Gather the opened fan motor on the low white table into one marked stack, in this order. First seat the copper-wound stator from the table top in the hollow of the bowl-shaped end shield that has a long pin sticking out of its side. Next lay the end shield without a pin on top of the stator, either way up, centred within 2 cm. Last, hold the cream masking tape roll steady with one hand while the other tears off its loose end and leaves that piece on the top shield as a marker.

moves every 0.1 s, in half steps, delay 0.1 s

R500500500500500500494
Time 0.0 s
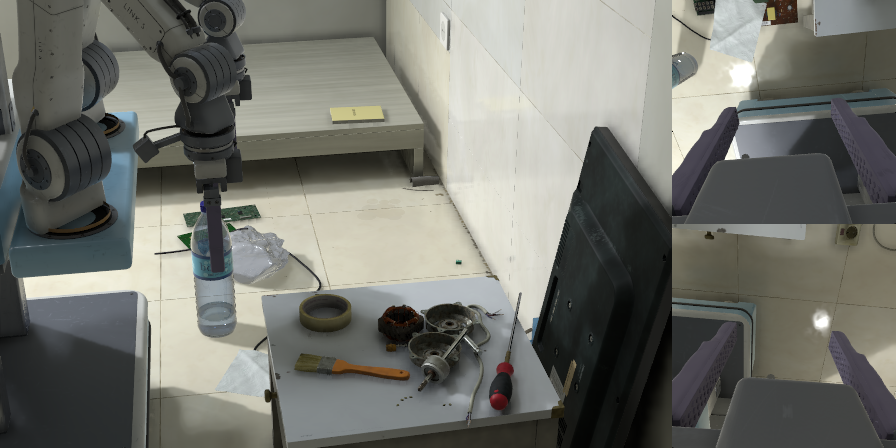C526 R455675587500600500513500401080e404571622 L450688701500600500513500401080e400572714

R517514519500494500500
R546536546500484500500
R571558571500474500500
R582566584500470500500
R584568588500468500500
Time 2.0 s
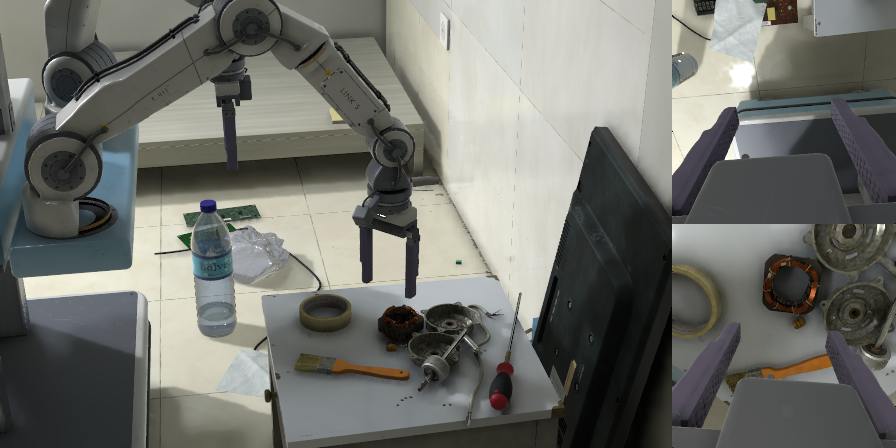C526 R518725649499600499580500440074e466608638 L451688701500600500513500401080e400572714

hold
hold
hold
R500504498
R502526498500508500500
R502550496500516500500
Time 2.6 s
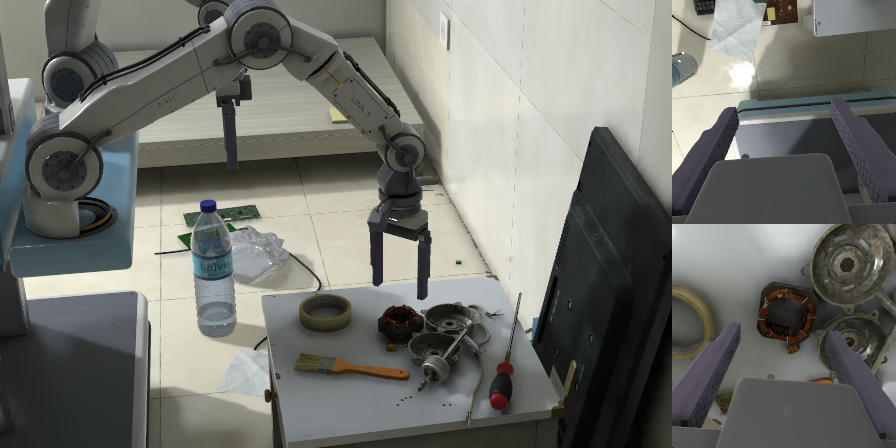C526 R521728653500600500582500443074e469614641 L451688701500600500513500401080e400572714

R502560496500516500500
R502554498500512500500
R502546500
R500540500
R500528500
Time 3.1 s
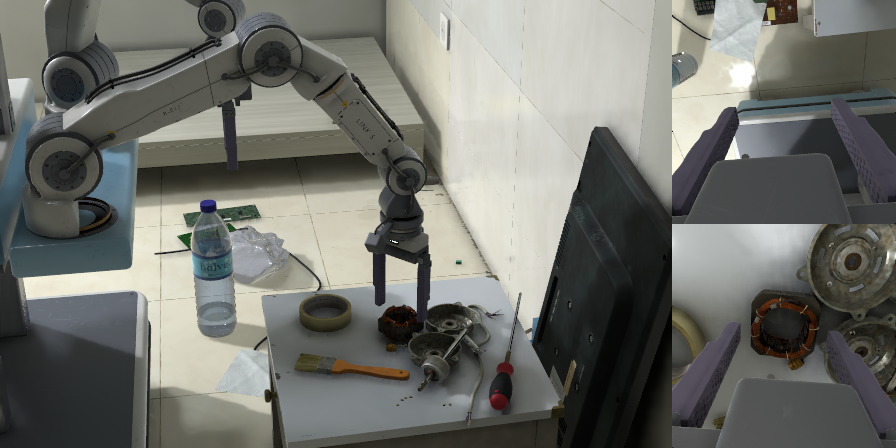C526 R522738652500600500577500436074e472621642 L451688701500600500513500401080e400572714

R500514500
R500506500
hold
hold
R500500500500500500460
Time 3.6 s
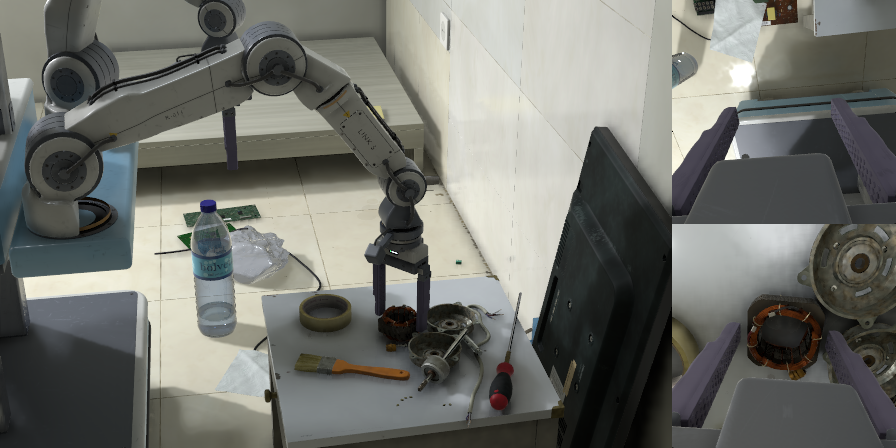C526 R521742652500600500577500436074e474624642 L451688701500600500513500401080e400572714

R500498500500500500460
R500498500500500500460
R500498500500500500490
R500498500500500500490
R500498500500500500490
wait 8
R500470500
R504446500
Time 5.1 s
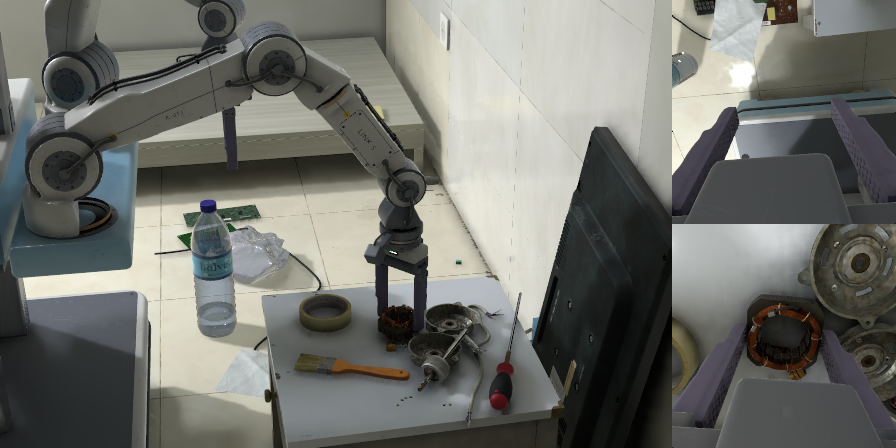C526 R521742652500600500577500436063e473624642 L451688701500600500513500401080e400572714

R522434503
R540446506
R564470511
R579490514
R589506514
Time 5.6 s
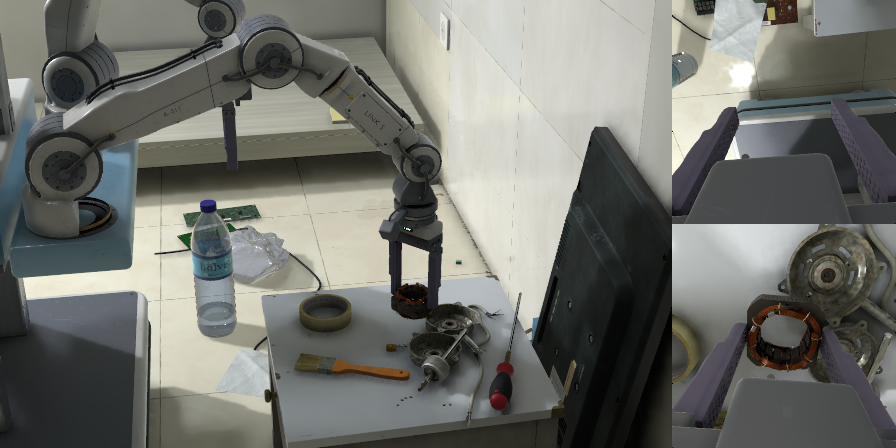C526 R531733654500600500577500436063e474624642 L451688701500600500513500401080e400572714

R587510514
R562506509
hold
hold
R504496500
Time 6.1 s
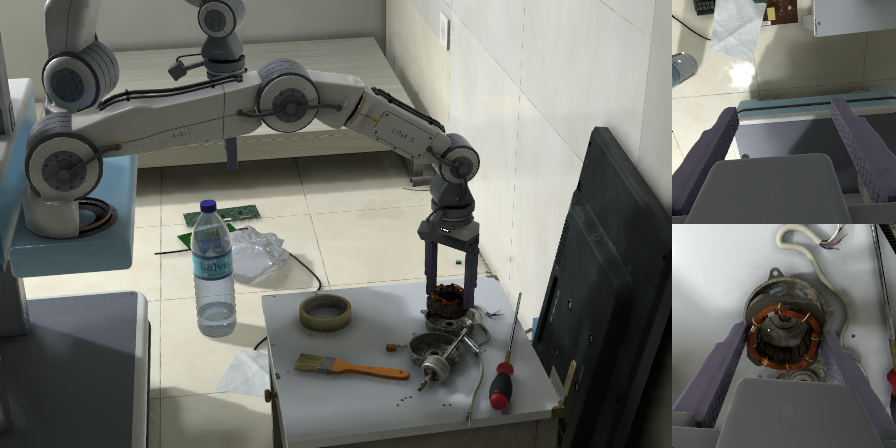C526 R542734655500600500577500436063e478638642 L451688701500600500513500401080e400572714

hold
hold
hold
R500508500
R498520500
R498528500
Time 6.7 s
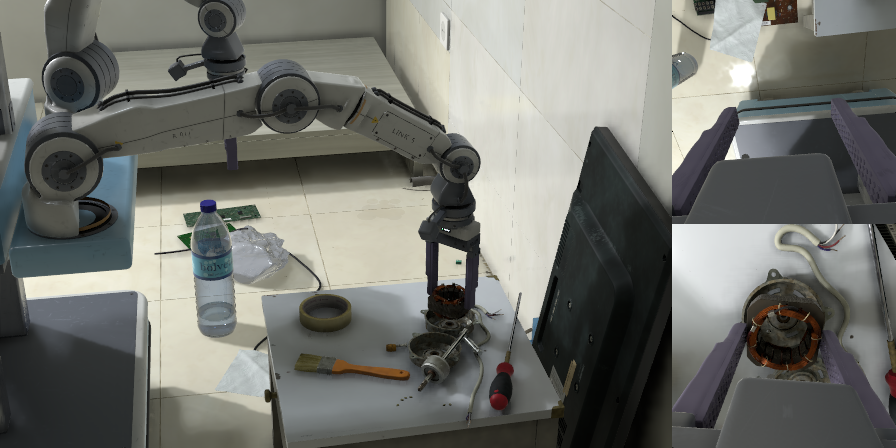C526 R542734655500600500577500436063e478639642 L451688701500600500513500401080e400572714

R500526502
R502522502
R500520500
R500512500
hold
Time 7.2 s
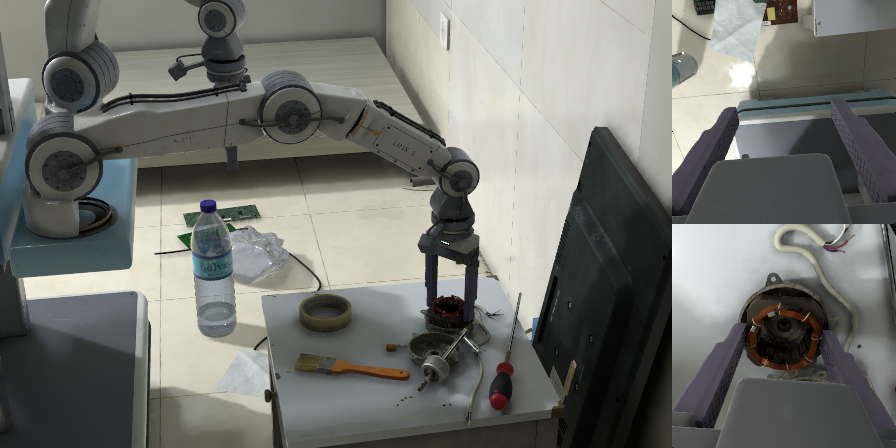C526 R542741656500600500577500436063e478644642 L451688701500600500513500401080e400572714

hold
hold
R500500500500500500510
R500500500500500500507
hold
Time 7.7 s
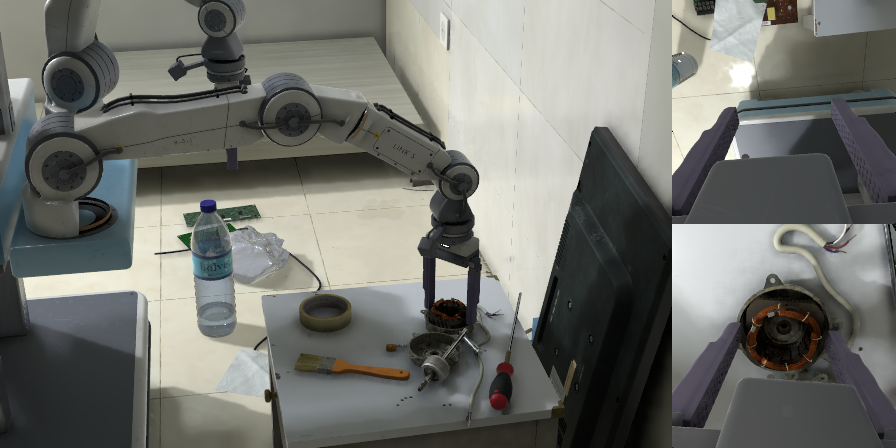C526 R542741656500600500577500436070e478644642 L451688701500600500513500401080e400572714

hold
R498494498
R496462496500498500500
R490432490500492500460
R477434473500480500460
R464458458500468500490
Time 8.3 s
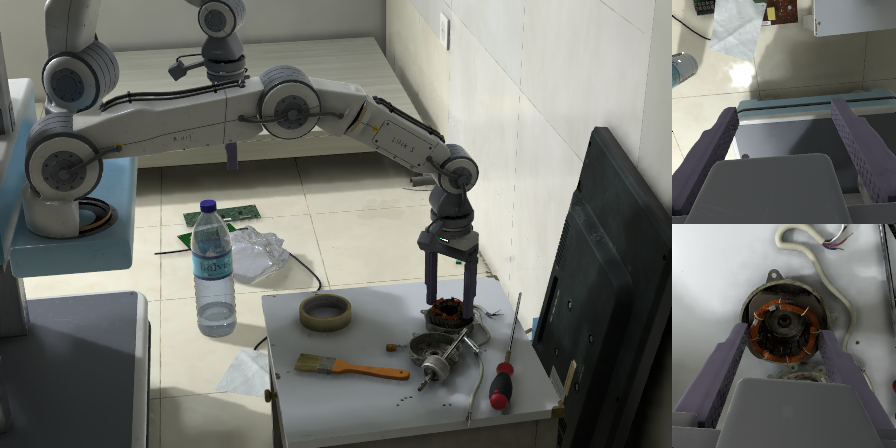C526 R542737655500600500578500437061e478639642 L451688701500600500513500401080e400572714

R454480446500458500490
R451492442500456500490
R451494440500454500500
R449498440500454500500
R449498440498454500500
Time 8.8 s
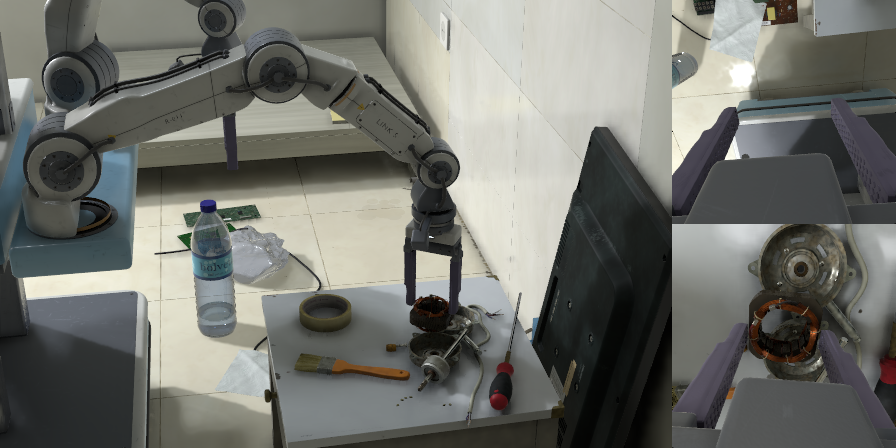C526 R533732644500600500592500461062e474624636 L451688701500600500513500401080e400572714

R451498444498458500500
R466498460500470500500
hold
R496496494
hold
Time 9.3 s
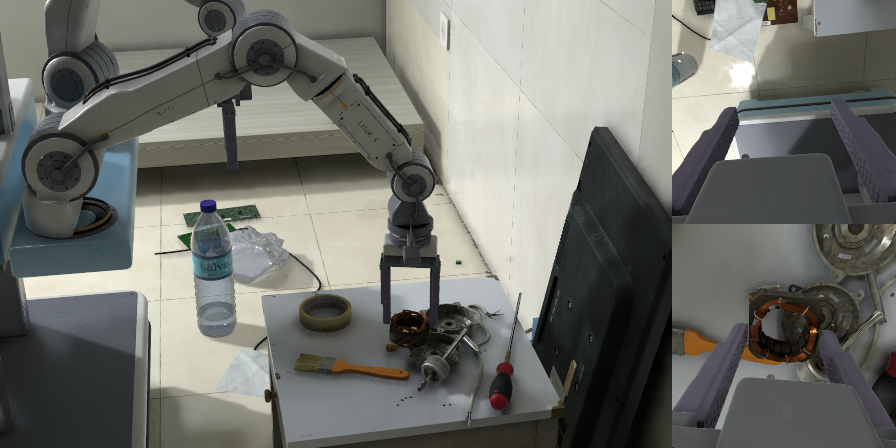C526 R524732634501600500599499487062e472616631 L451688701500600500513500401080e400572714

hold
R517494521500516500500
R534492542500532500500
R549490560498544500500
R553490563500546500500
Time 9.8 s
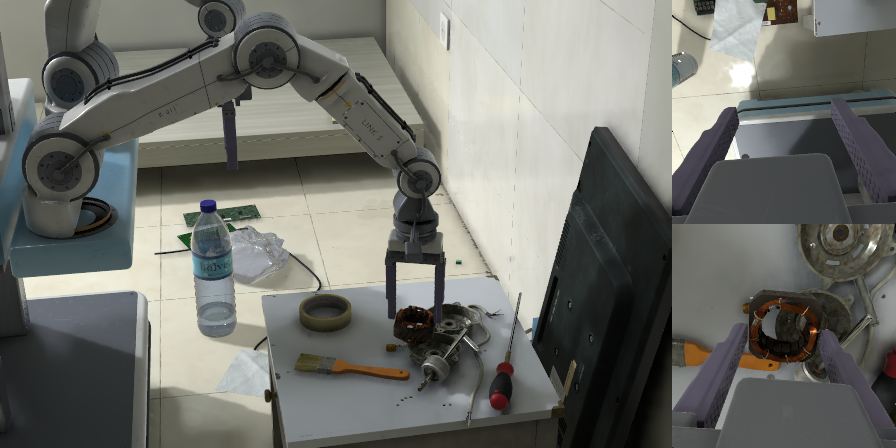C526 R527731638500600500597500476062e472618632 L451688701500600500513500401080e400572714

R553494563500546500500
R551498562500546500500
R551500562500546500500
R549502558500544498500
R534500540500532498500
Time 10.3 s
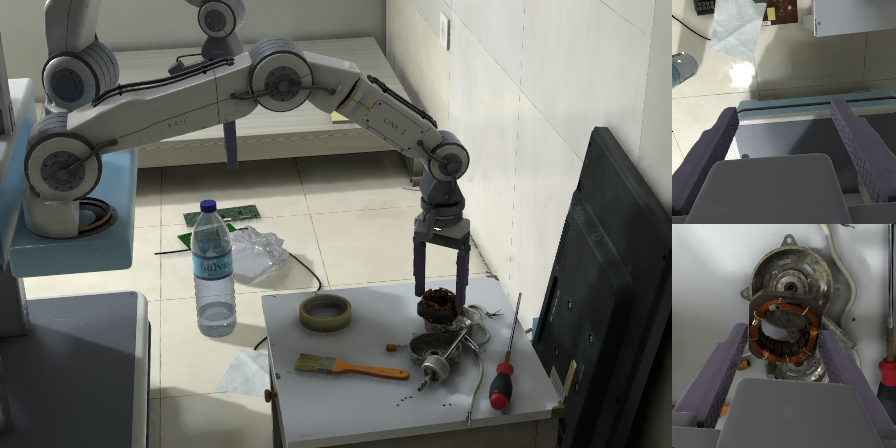C526 R538731651499600499584500445062e476629639 L451688701500600500513500401080e400572714

R517500521
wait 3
R500496500
hold
R500504500
R500518500
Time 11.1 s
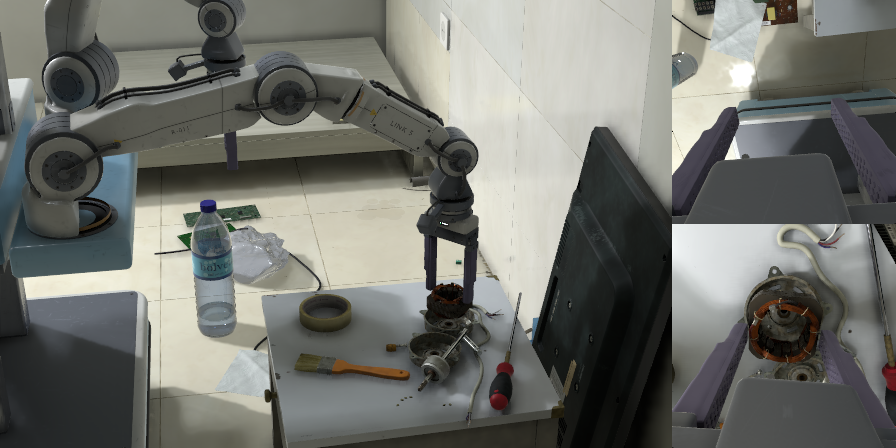C526 R542732655500600499577499436062e477635642 L451688701500600500513500401080e400572714

R500528500
R500528500
R500522500
R500522500
R500518500
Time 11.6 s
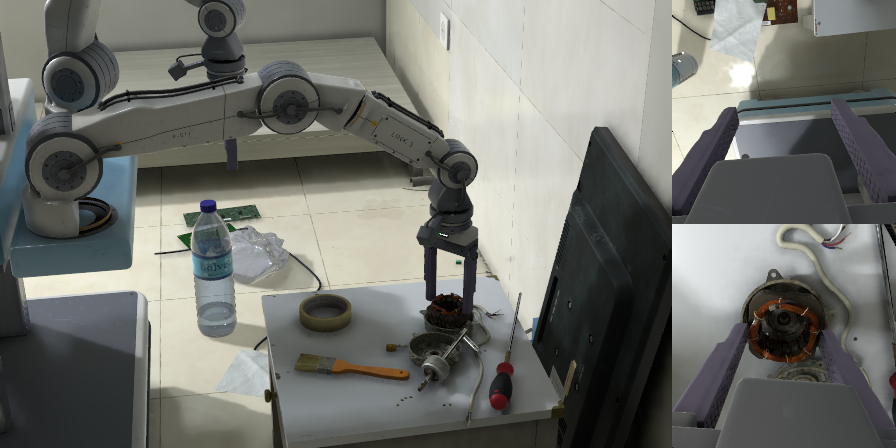C526 R542738655500600499577500437062e478640642 L451688701500600500513500401080e400572714

hold
hold
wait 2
R500500500500500500510
hold
hold
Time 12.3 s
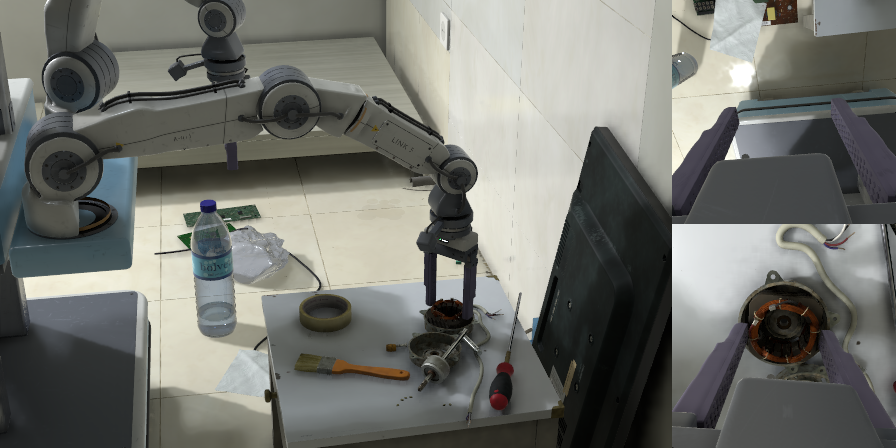C526 R542739655500600500577499437072e478641642 L451688701500600500513500401080e400572714

hold
R498496498
R494472494500496500500
R487448485500488500500
R475450471500478500500
R464470456500466502500
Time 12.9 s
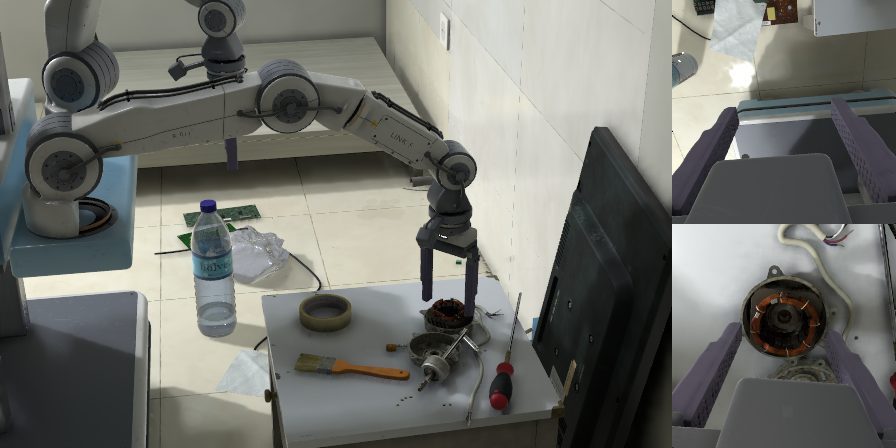C526 R541735654500600500579499438072e477637642 L451688701500600500513500401080e400572714

R454492446500460502500
R453498444500458500460
R453500442500458500460
R453500444500458500472
R453502442500456502500
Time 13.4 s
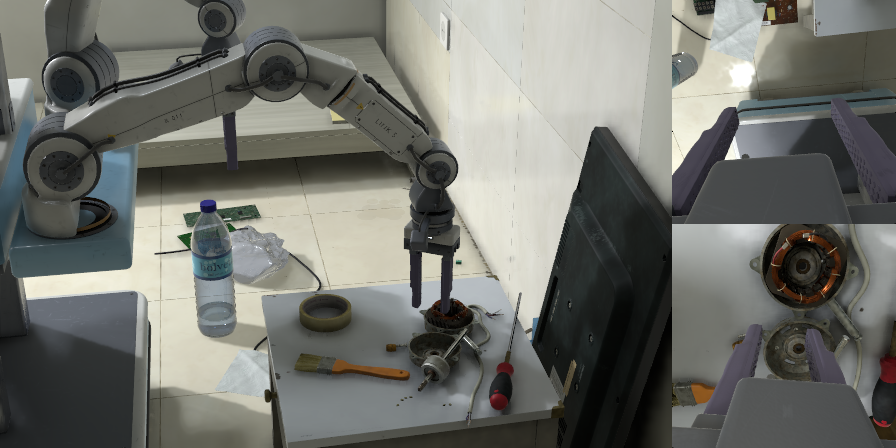C526 R531732643500600500594499465032e474621635 L451688701500600500513500401080e400572714

R454502446500458502500
R468502460500470502500
R483500481
R494500496500496500500
R500498500
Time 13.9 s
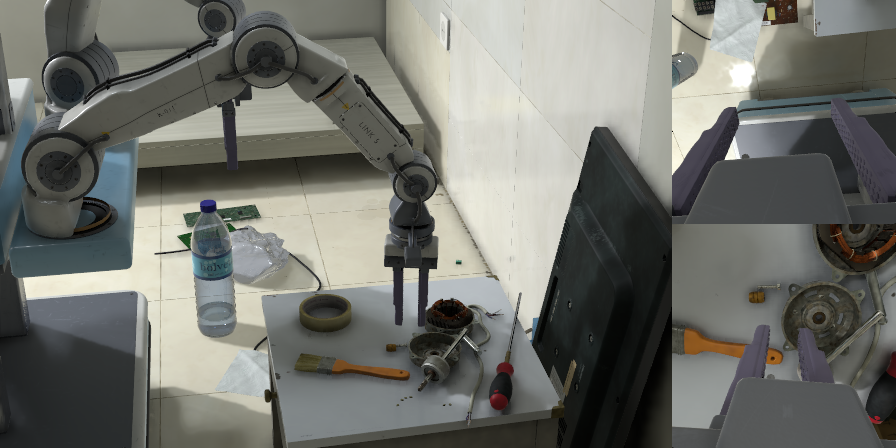C526 R524732634500600500599500487024e472617631 L451688701500600500513500401080e400572714

hold
hold
hold
R500532500
R500560500
R500574500
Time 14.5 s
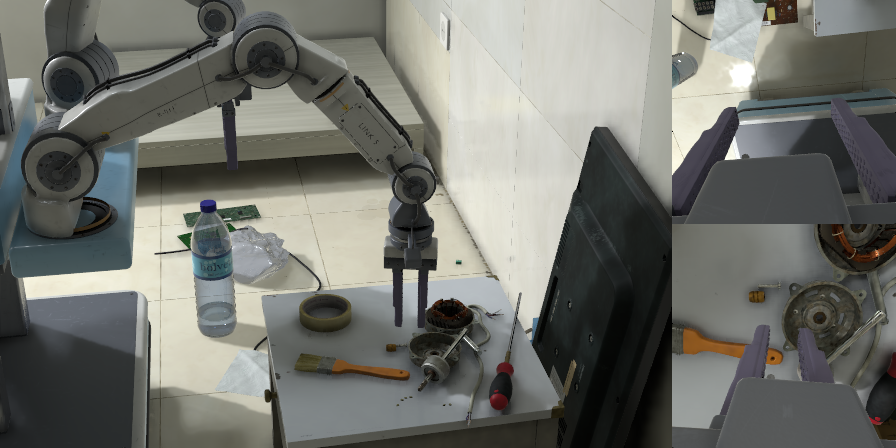C526 R524734634500600500599500487024e472617631 L450688701500600500513500401080e400572714

R500558500
R500536500
R500520500
hold
hold
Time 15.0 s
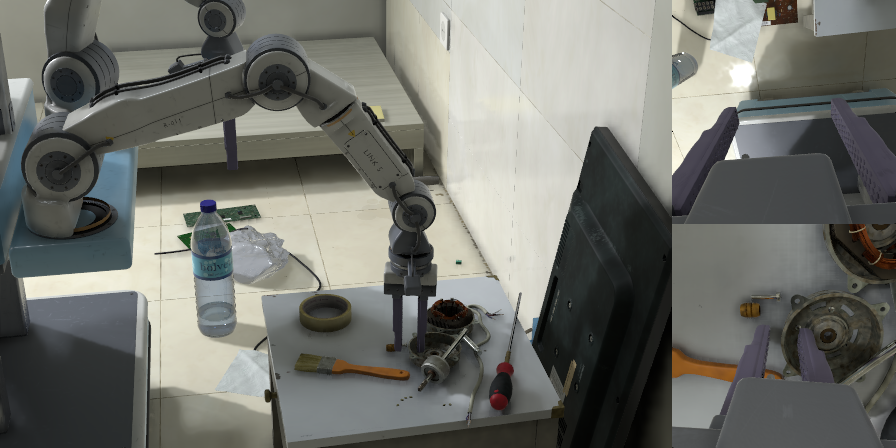C526 R524745634500600500599500487024e476626631 L451688701500600500513500401080e400572714

hold
R500500500500500500476
hold
hold
hold
hold
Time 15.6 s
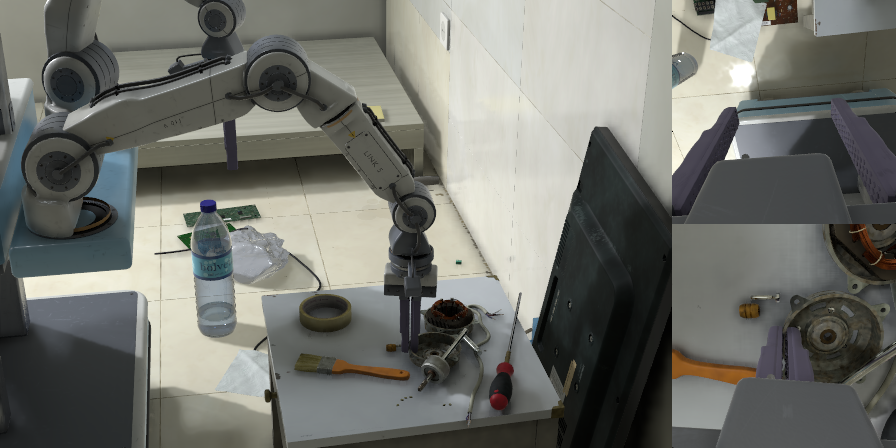C526 R524745634500600500599500487003e476626631 L451688701500600500513500401080e400572714

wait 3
R498502500
hold
hold
R488496501502500508500
R476490503501500516500
R468482505503500524500
R466476504503500526500
R476456503501500512500
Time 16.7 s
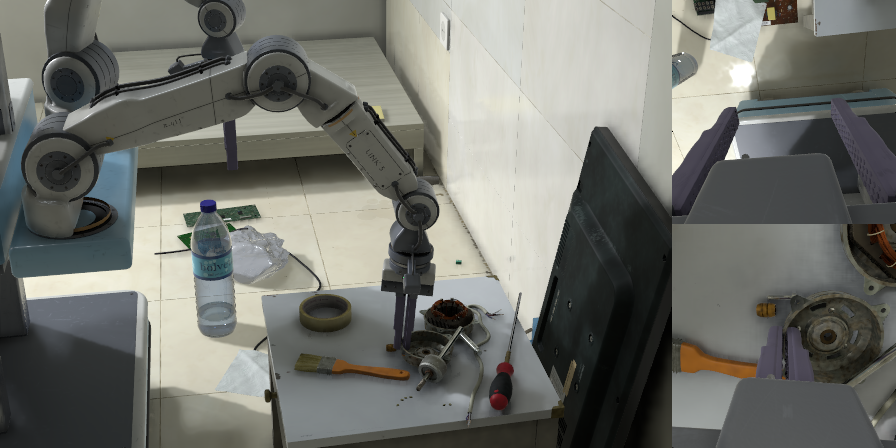C526 R520743635491600501599510487003e476626631 L451688701500600500513500401080e400572714

R488438503500500494500
R509428516497500478500
R524436535497500474500
R543460564497502482500
R554482585498500490500
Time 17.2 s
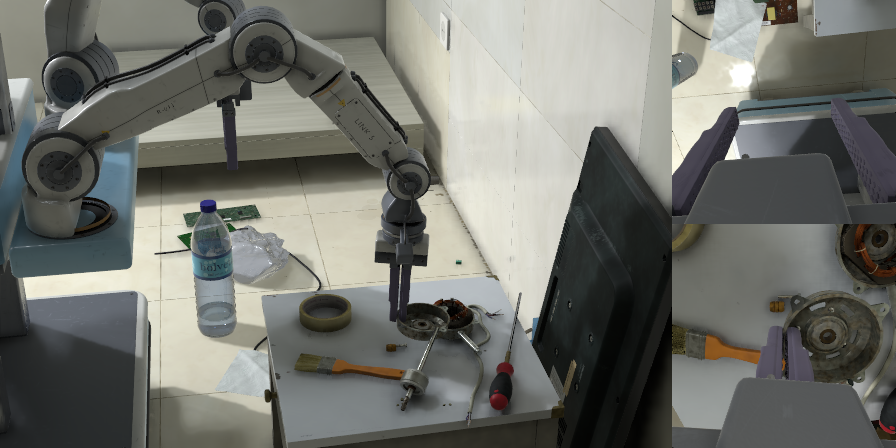C526 R520731638497600500599503487003e471616632 L451688701500600500513500401080e400572714

R562500599
R560504597
R543504570
hold
hold
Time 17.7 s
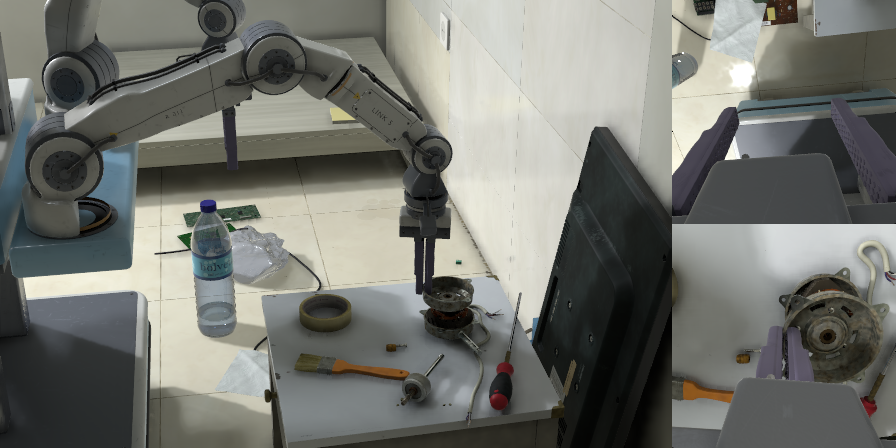C526 R532730656499600500599500487003e473624643 L451688701500600500513500401080e400572714

hold
hold
R500506500
R500512500
R500518500
R500518500
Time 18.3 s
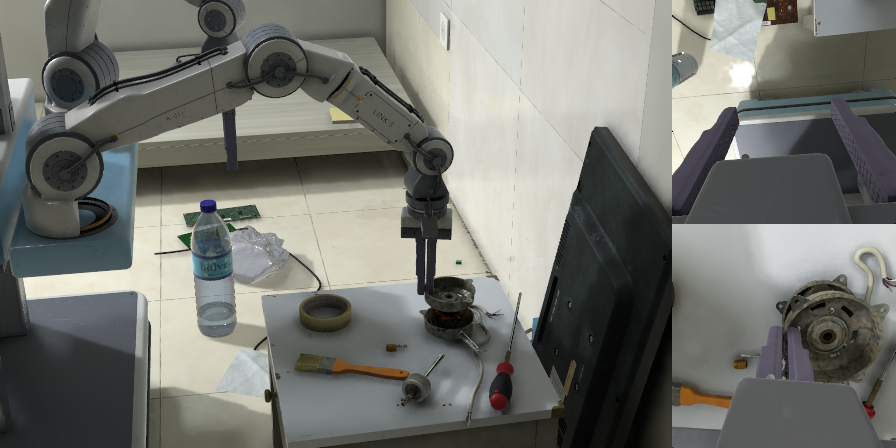C526 R532732657500600500599500487003e474625643 L451688701500600500513500401080e400572714

hold
R502506500
hold
hold
hold
R500502500500500500520
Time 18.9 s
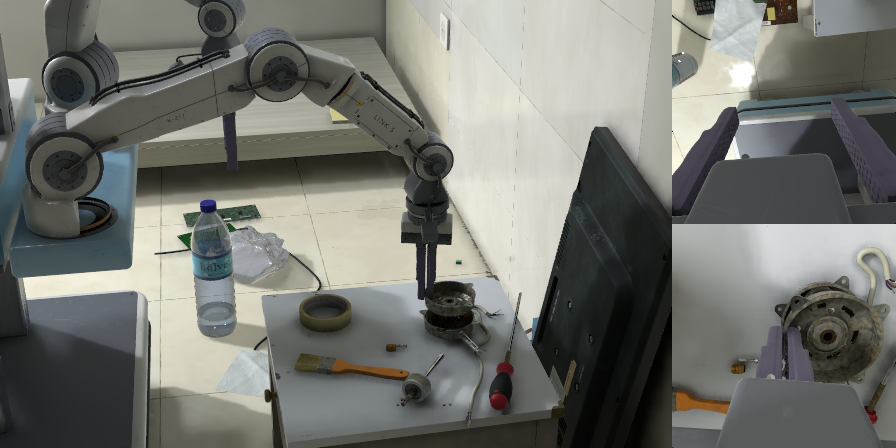C526 R532734657500600500599500487003e474627643 L451688701500600500513500401080e400572714

hold
hold
hold
R496480500500502500500 L508508496494502500460
R488446501500504500500 L523522487484504499460
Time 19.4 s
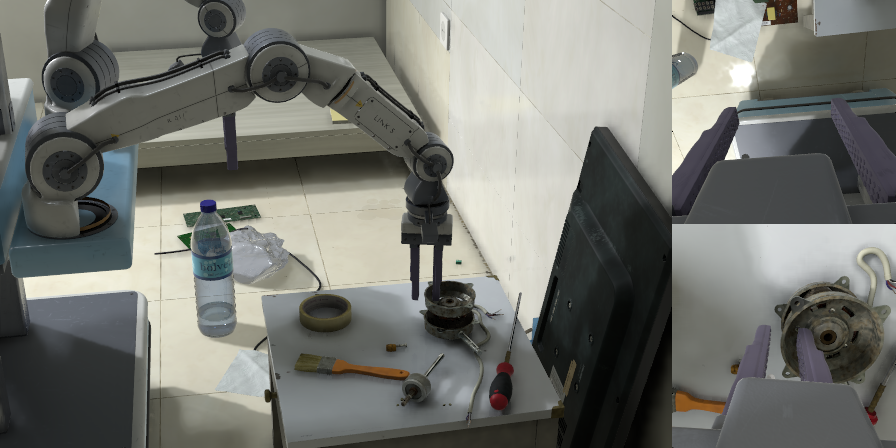C526 R532734657500600500599500487023e474627643 L451688701500600500513500401080e400572714

R464436504500512500508 L537536482474506501473
R430462509500522500500 L545544478468506501500
R397500511500532500500 L547544478466508500500
R381520513500538500500 L547544476466508498500
R377526512500538502500 L539536482474506497500
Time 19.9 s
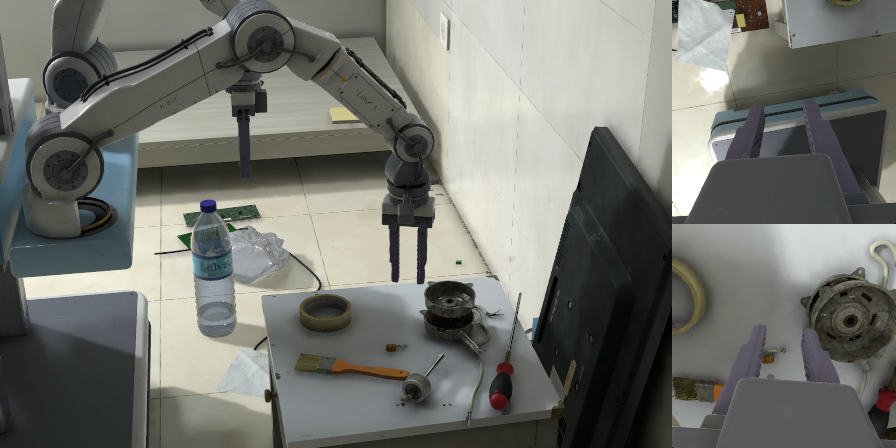C526 R522727658500600500597500476031e469615644 L457695698499598483509483402033e412575714

R379526512500538502500 L525522489484504497500
R399522509500532502500
R438514505
hold
hold
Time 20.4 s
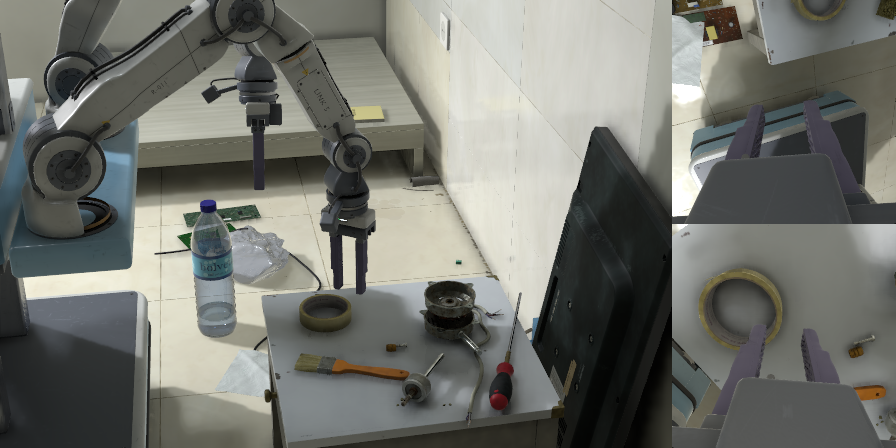C526 R499731661500600500588500453031e462606648 L462700695499596471506471404033e421579716

hold
R502536502500498500500
R502570502
R500586502500496500500
R500570500
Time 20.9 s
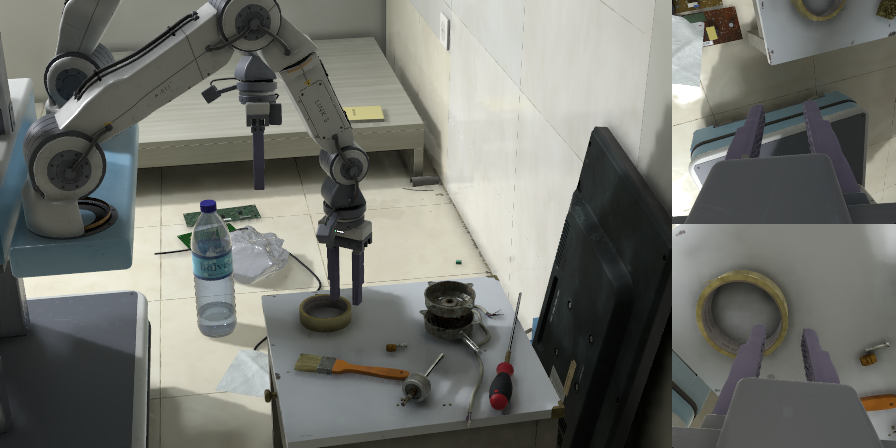C526 R499739661500600500588500453031e464609649 L462700695499596471506471404033e421579716

R500544500
R502524500
R502510500
hold
hold
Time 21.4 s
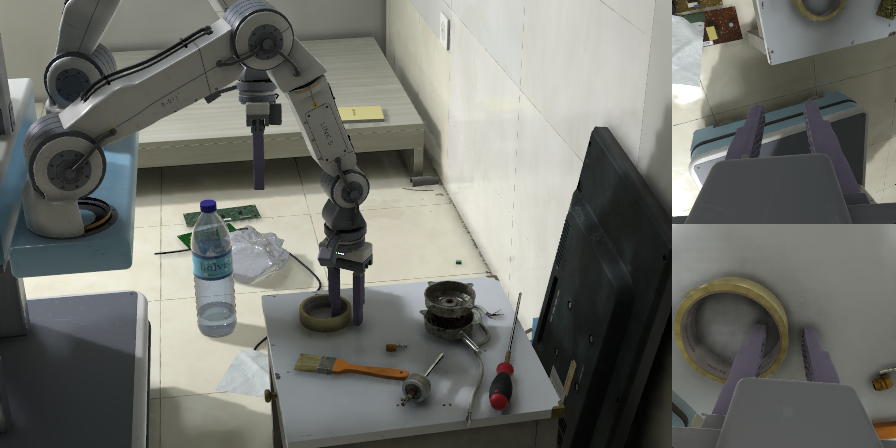C526 R499747661500600500589500454031e468617650 L462699695499596471506471404033e421579716

R500500500500500500476
hold
hold
hold
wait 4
R496490500510506500500 L520518491486502499500
